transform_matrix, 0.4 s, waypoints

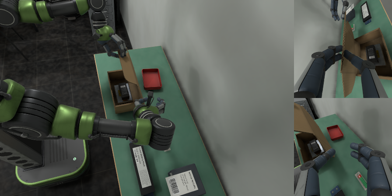R 618 -195 214, 47 66 -58, 86 -50 13, 36, tips 0 -27 145, 12 25 147, -12 26 147. L 541 51 240, 49 -77 -41, -64 0 -77, 0, tips 0 7 145, 12 -8 147, -12 -8 146. Base. Camera 427 -537 876, 22 47 -86, 96 -27 10
right matrix: 0.200 0.857 0.475 0.618 0.560 -0.498 0.662 -0.195 0.804 0.133 -0.580 0.214; gripper: 0.036; thumb: 0.000 -0.027 0.145; index: 0.012 0.025 0.147; middle: -0.012 0.026 0.147
left matrix: -0.591 -0.640 0.491 0.541 -0.640 0.001 -0.769 0.051 0.491 -0.769 -0.410 0.240; gripper: 0.000; thumb: 0.000 0.007 0.145; index: 0.012 -0.008 0.147; middle: -0.012 -0.008 0.146
base: 0.000 0.000 0.000

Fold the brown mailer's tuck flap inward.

right matrix: 0.204 0.855 0.477 0.618 0.562 -0.501 0.658 -0.195 0.802 0.134 -0.583 0.214; thumb: 0.000 -0.026 0.146; index: 0.012 0.026 0.147
left matrix: -0.704 -0.404 0.584 0.543 -0.638 0.000 -0.770 0.051 0.311 -0.915 -0.258 0.229; gripper: 0.001; thumb: 0.000 -0.005 0.139; index: 0.012 0.004 0.142; middle: -0.012 0.001 0.142
